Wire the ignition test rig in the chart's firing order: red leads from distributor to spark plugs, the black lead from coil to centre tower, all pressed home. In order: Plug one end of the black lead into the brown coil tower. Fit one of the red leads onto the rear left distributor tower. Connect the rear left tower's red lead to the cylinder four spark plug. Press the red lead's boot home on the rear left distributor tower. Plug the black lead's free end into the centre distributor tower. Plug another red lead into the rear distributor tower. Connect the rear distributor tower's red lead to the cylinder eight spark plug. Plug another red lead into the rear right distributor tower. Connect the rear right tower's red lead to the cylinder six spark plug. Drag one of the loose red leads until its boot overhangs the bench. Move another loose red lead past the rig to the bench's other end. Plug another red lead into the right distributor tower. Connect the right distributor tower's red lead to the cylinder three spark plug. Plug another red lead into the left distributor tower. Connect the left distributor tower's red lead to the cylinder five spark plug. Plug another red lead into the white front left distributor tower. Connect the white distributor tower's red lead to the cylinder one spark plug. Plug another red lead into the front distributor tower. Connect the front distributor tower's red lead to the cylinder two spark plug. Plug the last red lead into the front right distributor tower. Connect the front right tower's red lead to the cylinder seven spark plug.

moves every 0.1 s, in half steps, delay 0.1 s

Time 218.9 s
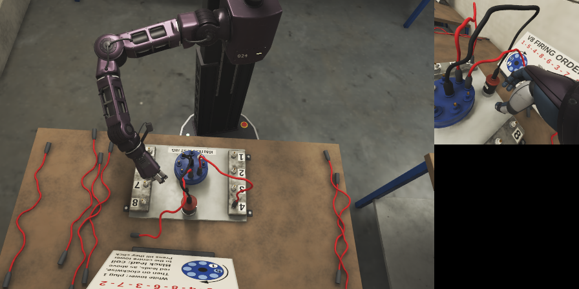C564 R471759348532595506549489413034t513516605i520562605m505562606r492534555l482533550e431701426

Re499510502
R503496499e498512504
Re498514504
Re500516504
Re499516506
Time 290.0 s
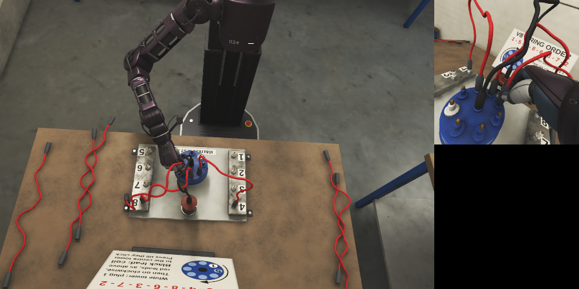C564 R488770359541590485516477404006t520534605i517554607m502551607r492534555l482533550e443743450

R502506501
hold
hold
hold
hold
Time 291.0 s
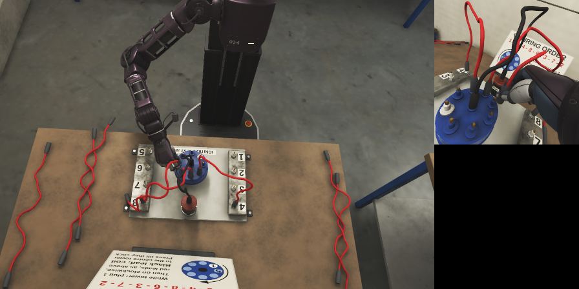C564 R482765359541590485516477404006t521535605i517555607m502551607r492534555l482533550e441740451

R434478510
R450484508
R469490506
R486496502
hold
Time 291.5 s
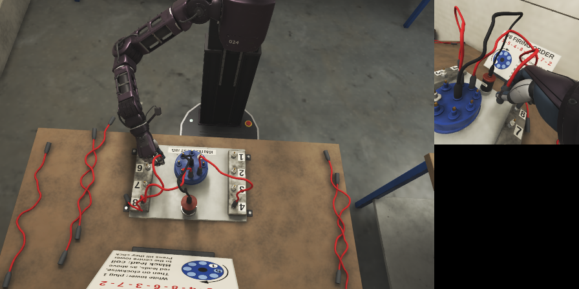C564 R469761361541590486516477404006t521535605i517555607m502551607r492534555l482533550e434733454

R503502499
hold
R503500499
hold
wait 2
R538504498497500501500
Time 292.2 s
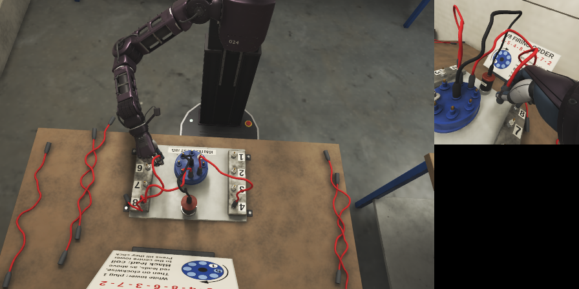C564 R469761361541590486516477404006t521535605i517555607m502551607r492534555l482533550e435733454

R572510495493500501500
R587512493491500500500
R573512494
R554516496494500499500
R538522498
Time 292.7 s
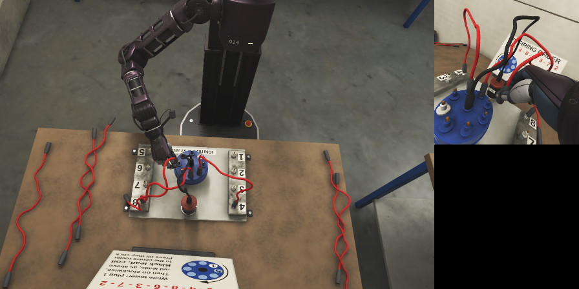C564 R483763359541589482516473405006t521535605i517555607m502551607r492534555l482533550e439739452

R522528501
R508528501
R503524503
R501518503
R501510503
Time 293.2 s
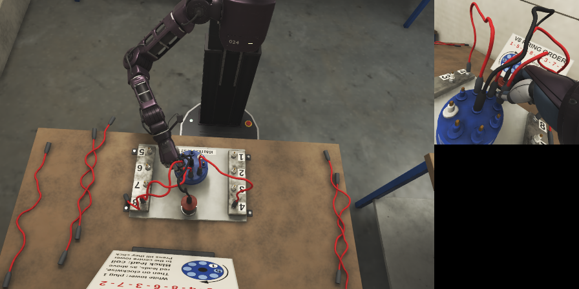C564 R488770359541589480516471405005t521535605i517555607m502551607r492534555l482533550e443743452

hold
R502502501
R503504499
hold
hold
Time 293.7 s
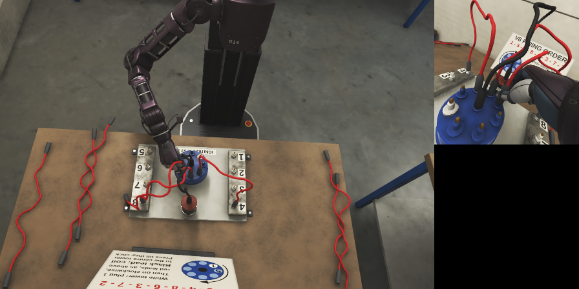C564 R488771359541589480516471406005t521535605i517555607m502551607r492534555l482533550e443744452

hold
R503506499512500499500
R503514497522500499500
R504522500520500500500
R505526502
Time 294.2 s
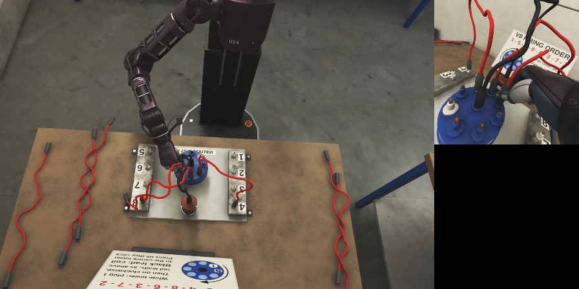C564 R488772358541590485515477404005t521535605i517555607m502551607r492534555l482533550e444743450

R506528505
R507532508
R506530507t488496499
Rt484491499
R506520505t481490497
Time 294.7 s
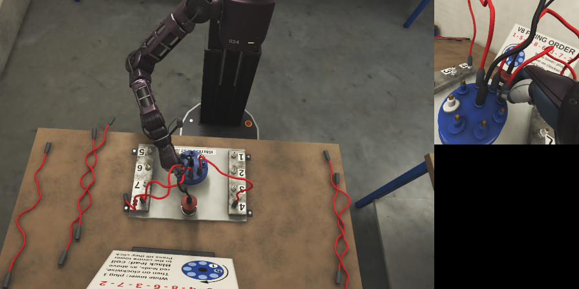C564 R488775358542590487515479403007t521534605i517554607m502551607r492534555l482533550e445744449

Rt481492497
R507512510504498500500t488501496
Rt495505499m501491497
Rt498506499
Ri499492498
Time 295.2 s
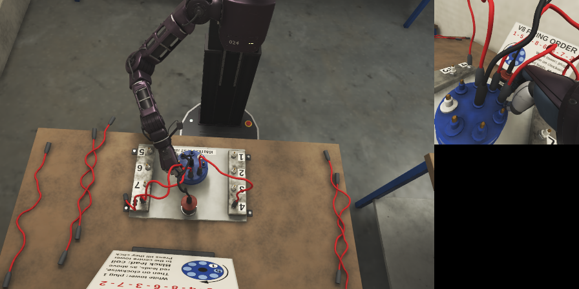C564 R488776357542590488516480403009t499528601i517551607m503549606r492534555l482533550e445744449

R504508511
R504504506
R504500506m501491497
R504496506m501492497
R505496509
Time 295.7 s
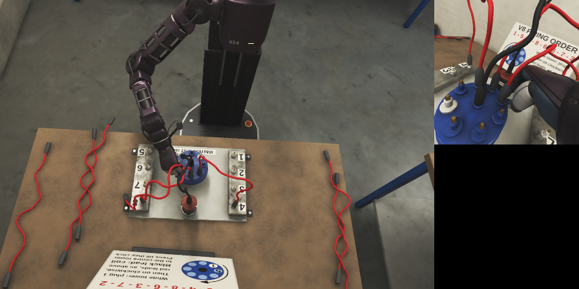C564 R488776357541590489516481403006t499531601i517551607m503548606r492534555l482533550e445744448

R505496509m500493497
hold
hold
Rm501494498
Ri500496499m501497499
R503500508i500499500m500499500
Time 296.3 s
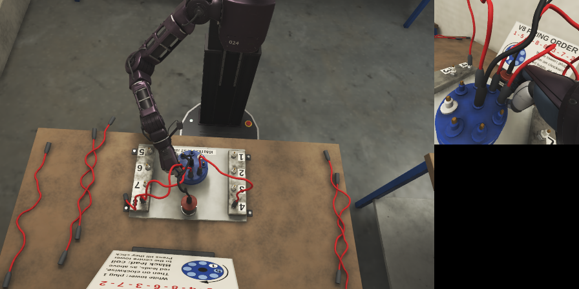C564 R488776357541590489516481403006t499531601i517551607m503548606r492534555l482533550e445744448

R485488504t500498500i499502500m500502500
R453466501t500495500i499503499m499503499
R422448498t503488502i499512499m500511499
R409448503t508489503i502511498m501513499
R415458508t510491503i503507499m502509500
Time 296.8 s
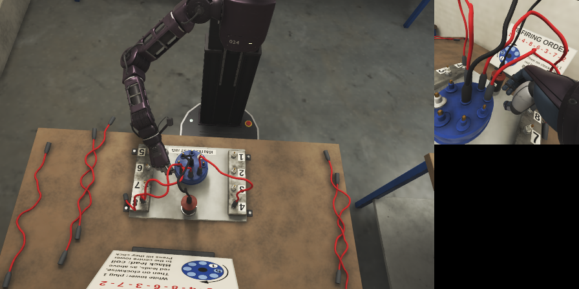C564 R477769358541590490516482403022t500524602i516560607m502556606r492534555l482533550e441739449

R430464510t509495502i503500499m502504500
R450474508t506497501m502501500
R473486506i501499500
R490496502t502499500
R500500500
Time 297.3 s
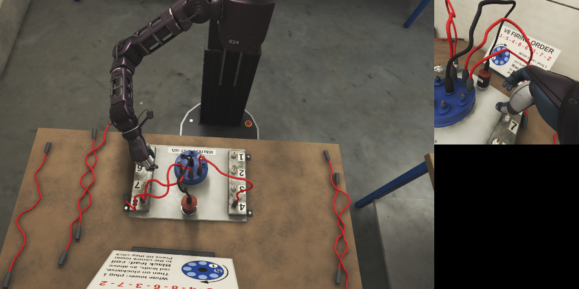C564 R464763359542590490516482403034t511516604i519563605m505563606r492534555l482533550e435733452

R503500499t501500500
R503500499
hold
hold
hold
R482508492503514497500
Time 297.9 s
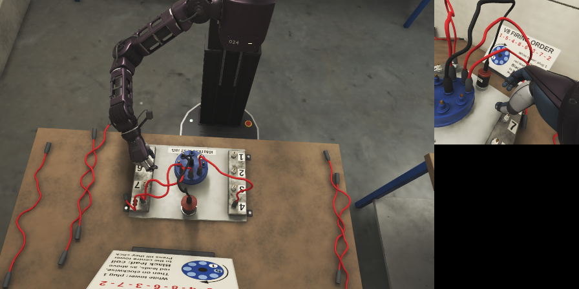C564 R463763359542590490516482403034t512516604i519563605m505563606r492534555l482533550e435733451

R463516481505528494500
R452518476506536492500
R455518478505538494500
R458516481503538493500
R460516482501538492500
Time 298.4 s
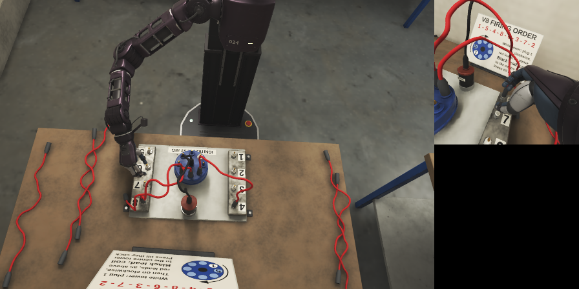C564 R454767354543589483491486401034t512516604i519563605m505563606r492534555l482533550e436733451

R460514482502540490500
R463514481502540490500
R464514482500538491500
R464516484498538490500
R463516485496538489500
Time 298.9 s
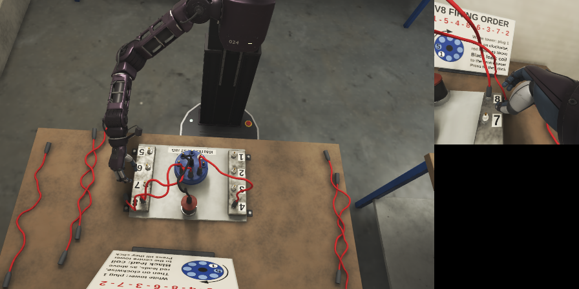C564 R444771348543585470458489410034t512516604i519563605m505563606r492534555l482533550e438736450

R465516484496538489500
R469520482493538490500
R474526480493536490500
R485536480492536490500
R495544478490538489500
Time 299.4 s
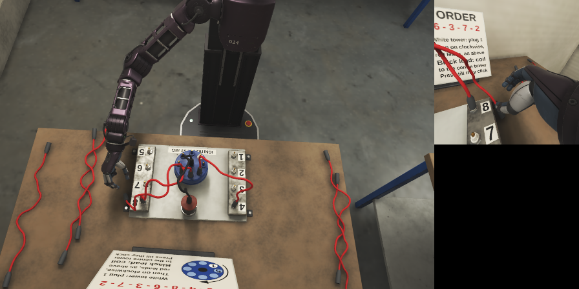C564 R435776343539579453431491428034t512516604i519563605m505563606r492534555l482533550e443742448

R506552481489538491500
R513550482489534491500
R514536489492524494500
R510518493
R503508499
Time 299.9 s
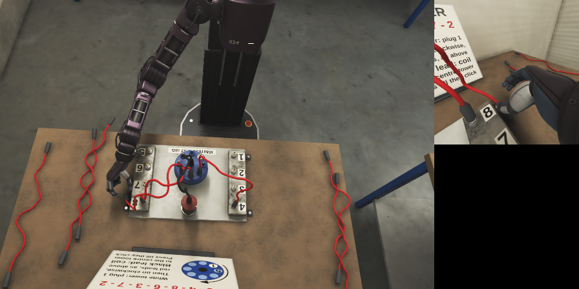C564 R436786338531572438414493449034t512516604i519563605m505563606r492534555l482533550e457752444

R500502500500502500500
hold
hold
hold
R502500501
R503502497
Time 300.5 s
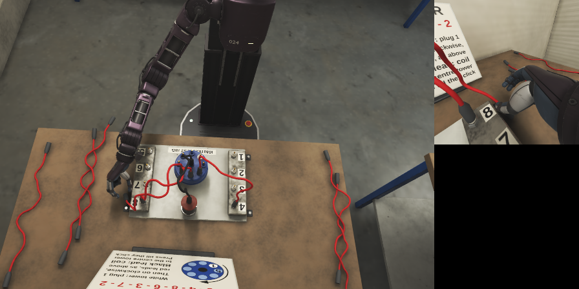C564 R436787338530572437413493451034t512516604i519563605m505563606r492534555l482533550e459753443

R511516485
R517530472
R518536469
R515530472
R512522479
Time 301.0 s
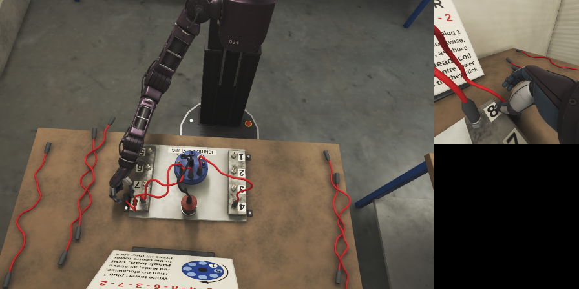C564 R438792333530572437413493450034t512516604i519563605m505563606r492534555l482533550e462751437

R511516485
R505508494
hold
R502498501
hold
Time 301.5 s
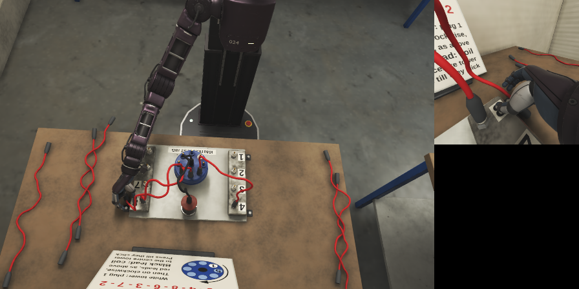C564 R440796330530572437413493450034t512516604i519563605m505563606r492534555l482533550e466749431

hold
Rt500505500i500495500m500494500
hold
Rt500505500i500495500m500494500
Rt500504500i500495500m500494500
Rt500504500i500495500m500494500
Rt500504500i500494500m500494500
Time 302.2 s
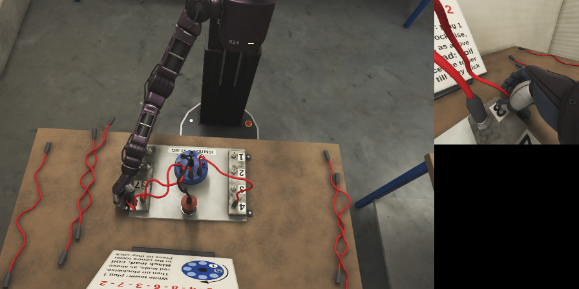C564 R440796330530572437413493450020t513522604i520556606m505554606r492534555l482533550e466749431

Rt500504500i500494500m500494500
Rt500504500i500494500m500494500
Rt500504500i500494500m500494500
Rt500505500i500494500m500494500
Rt500505500i500494499m500496499
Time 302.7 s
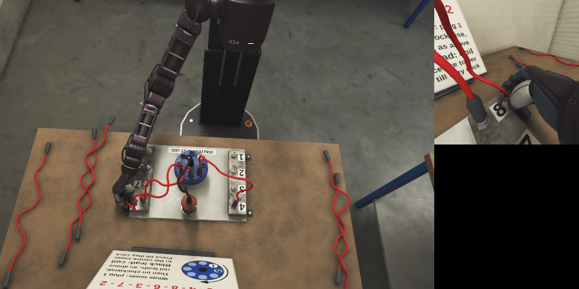C564 R440796330530572437413493450007t513528605i520548606m505546606r492534555l482533550e466749431

Rt500505500
R489490515t500505500i500494499m500495500
R466476535t500505500
R445474554t500506500m500496500
R436484563t500506499i499498499
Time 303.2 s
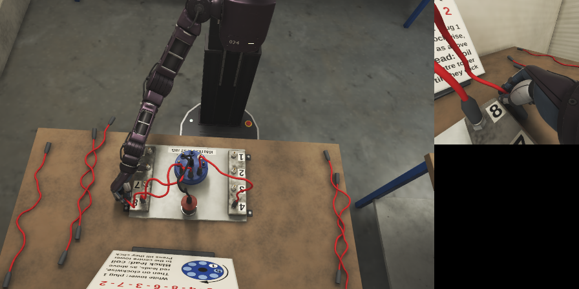C564 R437795332530572437413493451000t513532605i521542605m505540606r492534555l482533550e463750435

R441500559t501512496i498495498m499493496r500500499l500500499
R454512549t501519492i497491496m499490494r500500497l500500498
R473516531t502522491i496489496m498488493l501500498
R488512517t502520491l501501498
R498506504r500500498l501501498
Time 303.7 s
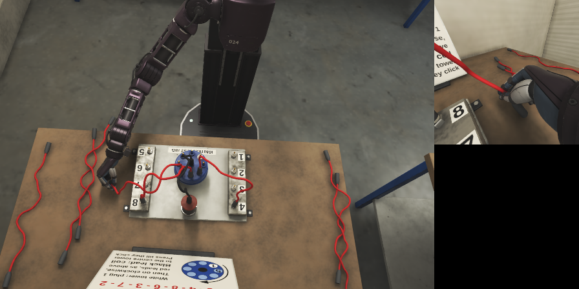C564 R423795345530572437413493450000t513537604i520541605m504538605r492534553l482533548e452749446

R500504500t502518492r500500498
Rm498492495r500500498l500500498
Rr500500498l500500498
Rr500500498
Rr500500498l500500498
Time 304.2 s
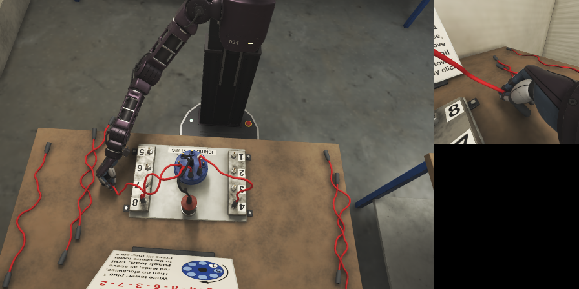C564 R423796345530572437413493450000t513537604i519542606m506537605r492534549l482534545e452749445

Rr500501498
hold
Rt501509496i500496498m499500498r500500501l500500501
Rt500492500i502511502m500513501r500501504l501498502
Rt499481500i502517501m500522501r500499504l500499504
Rt498478500i501519499m500519501
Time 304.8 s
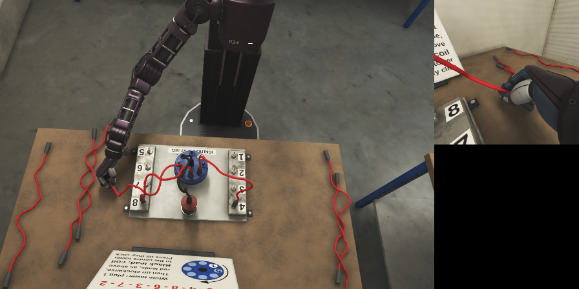C564 R423796345530572437413493450000t514535604i521547606m505543604r492535550l482533545e452749445

Rt499484500i499513498m500515500r500498503l500500503
Rt500493500i499506499m500507500
Rr500500502
Rm500501500l500500501
Rt500501500r500501501l500500501
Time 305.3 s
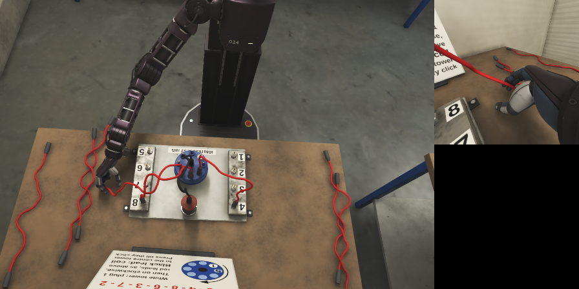C564 R423796345530572437413493450034t512516604i520562605m506563605r492533554l482533549e452749445

R501496503l500500501
R495482515
R489466530r500500501
R488458536e467492549
R490462533e469490543
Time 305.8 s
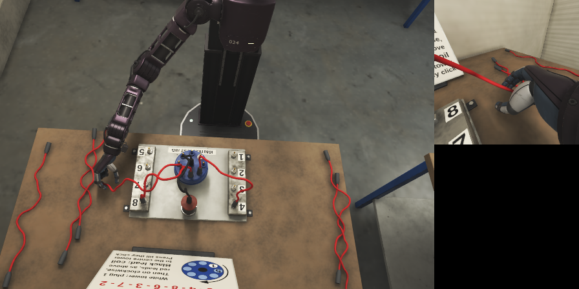C564 R421792348530572437413493451034t513517604i520562605m506563605r492534555l482533550e450749449

R495476522
R500488511
R501496503
R500500500
hold
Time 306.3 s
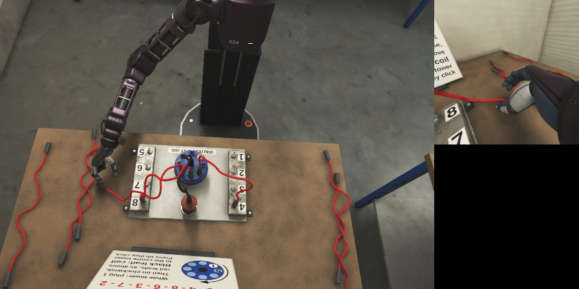C564 R420788352530572437413493451033t513517604i520562605m506563605r492534556l482533550e446748455

hold
hold
hold
R504498502
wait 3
R503498499e489488500
Re474472499
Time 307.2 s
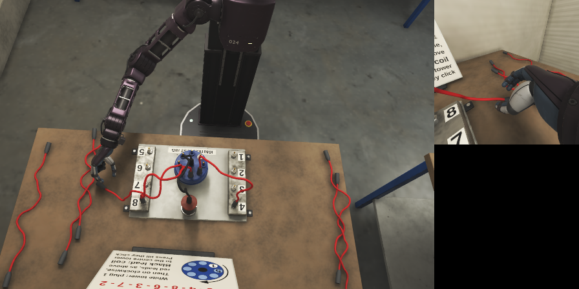C564 R420788352530572437413493450033t513517604i520562605m506563605r492534556l482533550e445748455

Re463460499
Re464456497
Re468456494
Re471456491
Re475460491
